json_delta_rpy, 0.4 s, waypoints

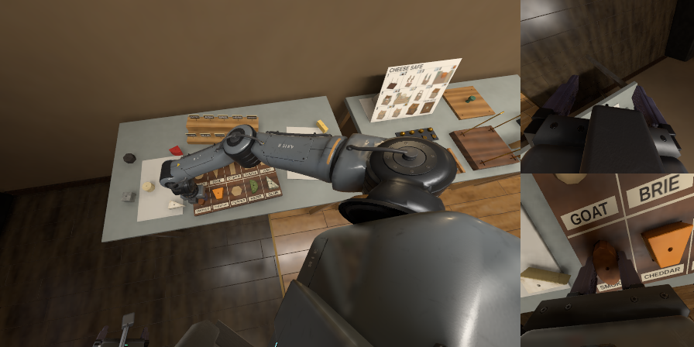R 537 -75 36, -1 0 -100, -81 -59 1, 37. L 409 373 215, 49 17 -85, 83 22 52, 94. Base. Head -60 69. Camera 188 -49 866, 18 -32 -93, -87 -50 0

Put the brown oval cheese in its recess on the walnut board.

{"right": {"position": {"x": -0.1, "y": 0.0, "z": 0.0}, "rotation": {"roll": 0.0, "pitch": 0.0, "yaw": -0.1}, "grip": 0.53}, "left": {"position": {"x": 0.2, "y": -0.2, "z": 0.2}}}
